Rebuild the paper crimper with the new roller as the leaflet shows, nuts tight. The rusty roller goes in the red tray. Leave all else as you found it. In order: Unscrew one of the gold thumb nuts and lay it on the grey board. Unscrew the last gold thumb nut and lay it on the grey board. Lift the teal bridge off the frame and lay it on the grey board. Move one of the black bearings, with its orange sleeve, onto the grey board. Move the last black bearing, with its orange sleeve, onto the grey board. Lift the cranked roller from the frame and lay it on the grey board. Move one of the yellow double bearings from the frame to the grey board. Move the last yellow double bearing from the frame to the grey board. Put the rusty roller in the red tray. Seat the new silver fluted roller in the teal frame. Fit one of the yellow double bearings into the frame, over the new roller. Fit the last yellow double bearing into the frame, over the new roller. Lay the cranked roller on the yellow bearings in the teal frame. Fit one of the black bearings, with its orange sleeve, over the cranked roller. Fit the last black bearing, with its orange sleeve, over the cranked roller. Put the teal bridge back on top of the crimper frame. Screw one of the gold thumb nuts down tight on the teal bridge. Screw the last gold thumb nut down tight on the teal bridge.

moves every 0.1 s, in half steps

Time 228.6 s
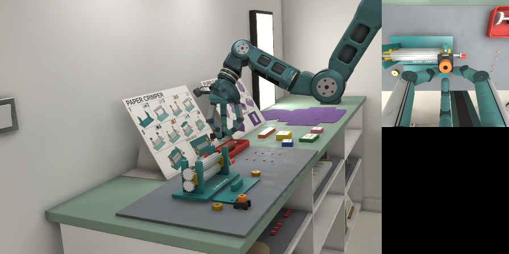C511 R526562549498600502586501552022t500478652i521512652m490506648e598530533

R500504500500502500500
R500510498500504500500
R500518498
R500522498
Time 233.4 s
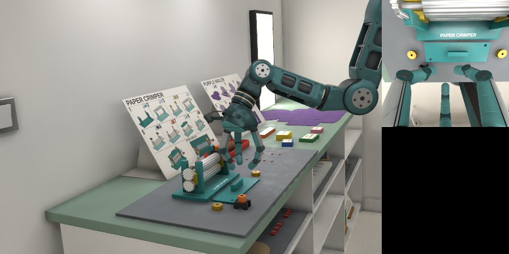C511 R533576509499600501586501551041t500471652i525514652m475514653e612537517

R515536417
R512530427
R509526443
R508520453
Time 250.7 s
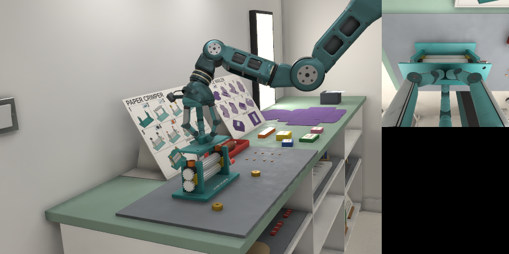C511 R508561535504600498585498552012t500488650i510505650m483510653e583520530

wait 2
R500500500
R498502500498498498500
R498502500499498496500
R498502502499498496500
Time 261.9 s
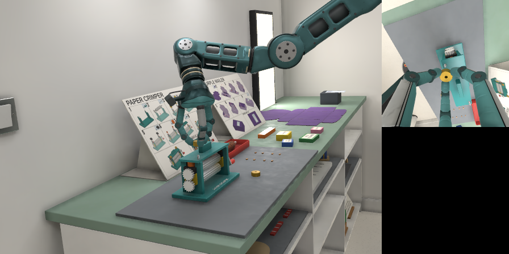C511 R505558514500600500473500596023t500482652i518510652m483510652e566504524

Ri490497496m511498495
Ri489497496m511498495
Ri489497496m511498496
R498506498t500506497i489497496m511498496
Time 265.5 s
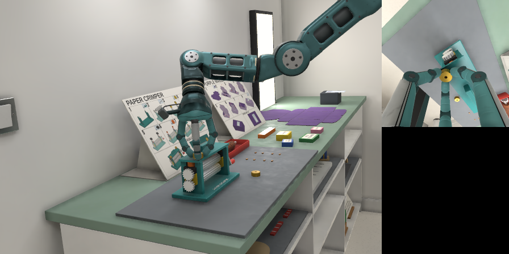C511 R504566512501600500514500599023t500482652i518510652m483510652e570509523

R500502500500614502500t500511495i486496494m516496493
R500502500500614500500i486496494m515496494
R500500500500614500500i486496494m515496494
R502500500500614500500i485496494m515496494
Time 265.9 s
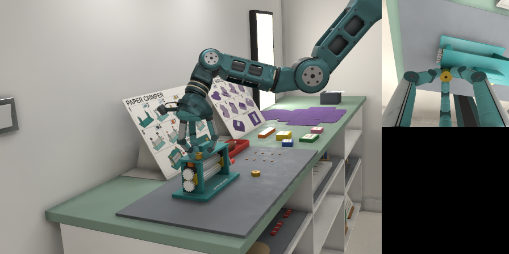C511 R504566512501600500574499567022t500482651i517510652m483510652e581520520

R502502500502608502500t500508497i489497495m512497495
R502500500502572502500t500503499i496499499m504499499
R502500500500524502500t500499500i501500500m499500500
R502502502500462500500t500499500i501501500m499501500
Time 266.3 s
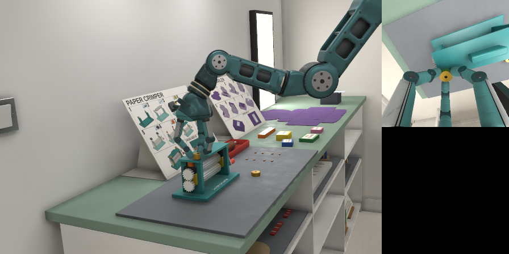C511 R504566512500600499597500525025t500480652i519511652m482510652e586524517

R502502502500414498500t500498500i501501500m498501500
R500500500500390500500i502501500
R498498500500384500500t500500499i501501500
R498498500500384500500
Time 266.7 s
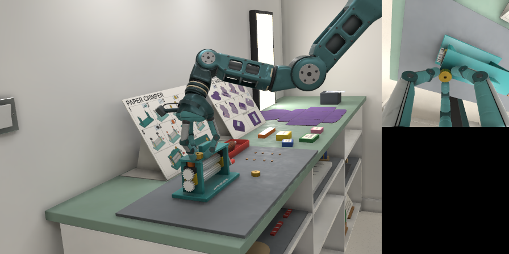C511 R504566513501600501552499585028t500478652i520511652m481511652e580519521

R498498500498384500500
R498498502498386500500
R498498502498392500500t500501501i498499500m502499500
R500498498498432500500t500501500i498499499m503498499
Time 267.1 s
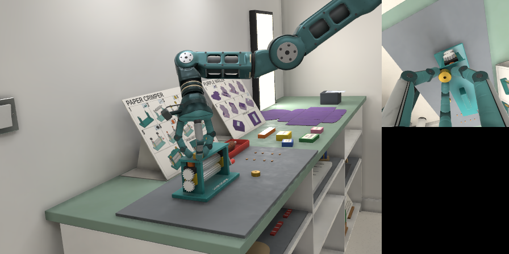C511 R504566512500600500478500597027t500478652i519511652m481511652e567505524

R502498498498482500500t500504498i493496497m507496497
R502500500500542500500t500507496i490494495m511493494
R500500502502588500500t500503499i494497498m507496497
R500498500500610500500t500504499i495497498m507496497
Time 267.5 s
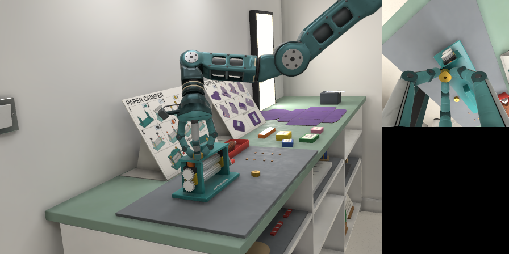C511 R504566513501600501514499599024t500479651i517510651m483510652e570509523

R500498500500614500500t500505498i494496497m508495496
R500500500500612502500t500507497i492495496m509494495
R500500498500614502500t500508496i491494495m511493494
R500498498500614500500i490494495
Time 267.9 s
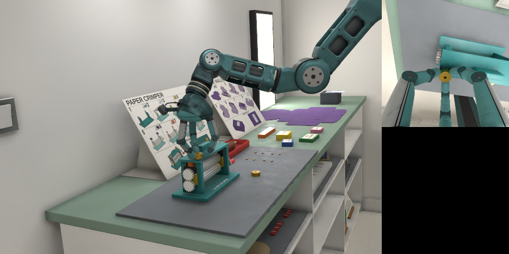C511 R504566513500600500575500566023t500480651i517510651m483510652e582521520

R500498498500606500500t500506498i493496497m509495496
R500498498502570502500t500502499i497498499m503498499
R500498498502522502500t500499500i501500500m499500500
R500500500500460500500t500499500m499501500
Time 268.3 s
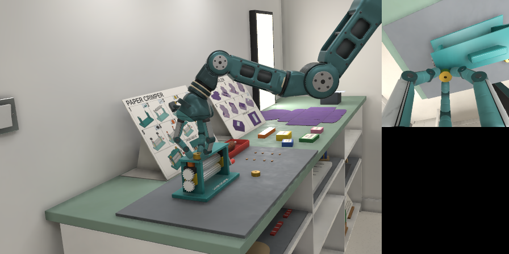C511 R504566512499600500597501525025t500479651i518510652m482510652e586524517

R500500500500414498500t500499500
R500500500500390498500
R498500500500384500500
R498500502498384500500
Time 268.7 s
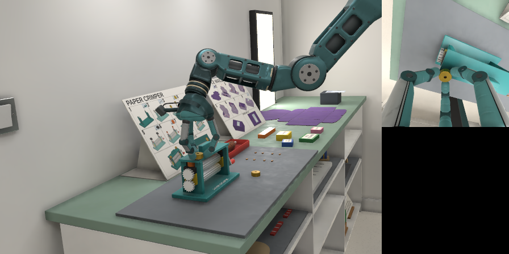C511 R504566513500600501552499585027t500478651i518511651m481511652e580519521

R500500500498384500500
R500500500500386500500t500501500
R500500500500392500500t500500501i500500501m499501500
R500498498498432500500i499500500m502499499
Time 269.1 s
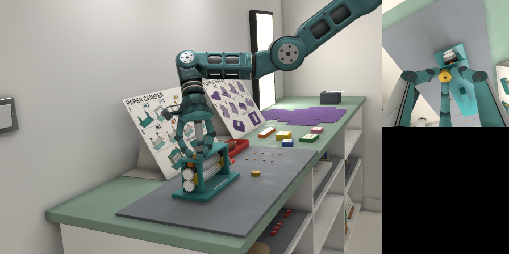C511 R504566512500600500478500597027t500478652i518511652m481511652e567505523

R500498498498482498500t500504499i494497498m507496497
R500500502500542498500t500508496i489494494m513493494
R500500502502586500500t500508496i488493494m513492494
R502500500500610502500t500505497i492495496m511494495
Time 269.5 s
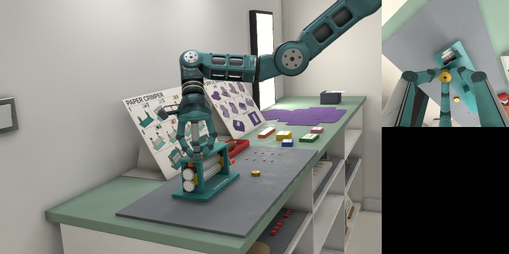C511 R504567513501600501513499599023t500480651i516509651m482510651e570509523

R502498500500614502500t500506498i491495496m511493495
R500498500500614500500t500506497i490494495m512493494
R500498498500614500500
R500498498500614500500
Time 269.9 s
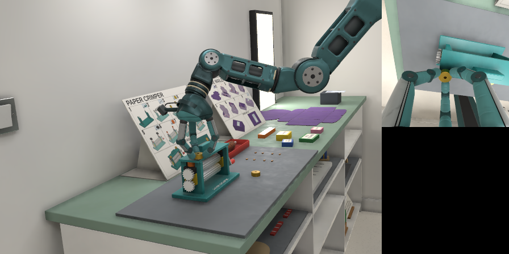C511 R504567513501600500581499558023t500480651i516509651m483510651e582521520

R500498498502606502500t500505498i493496496m509495496
R500498498502570502500t500502500i497498499m503498499
R500498498502522502500t500499500i501500500m499500500
R500500500500460500500
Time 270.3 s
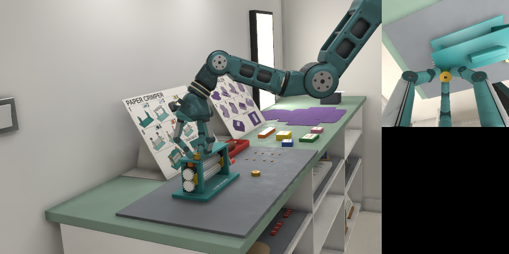C511 R504566513500600500598500522024t500480651i518510651m482510652e586524517

R500500500500412498500
R500500500500390498500
R500500500500384500500
R500500500498384500500
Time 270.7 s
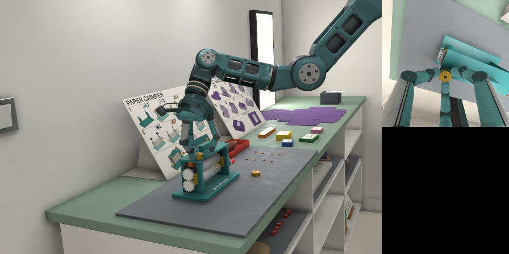C511 R504566512500600501552499585026t500479651i518511651m481511652e580519521

R498500500498386500500
R498498502498386500500i498499499
R500498500498392500500
R500498498498430500500
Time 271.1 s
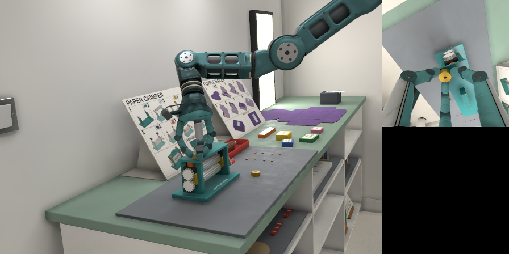C511 R504566513500600500485500599026t500479651i518510651m481511652e567505524

hold
R502500500500496500500
hold
Rt500499502i502501502m499501501
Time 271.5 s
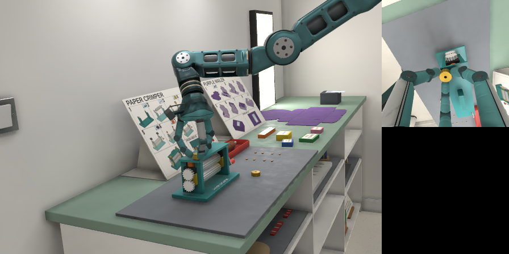C511 R504566512500600500472500596026t500479651i518510651m481511652e565501524

R500500500500502500500t500499501i500500501m501499500
R500500500500510500500t500503499i495497498m506496497
R500502502502548500500t500509496i487493494m513492494
R500502502502588500500t500510496i487492493m514492493
